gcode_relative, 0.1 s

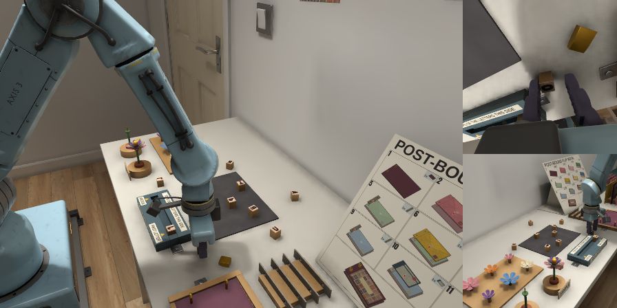R 444 -118 25, 0 -1 -100, -25 -97 1, 32. Camera 269 -642 549, 37 78 -49, 90 -43 -1

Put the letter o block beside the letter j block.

G91 G1 X0.0 Y0.0 Z0.0 A0.0 B0.0 C0.0 S13.1
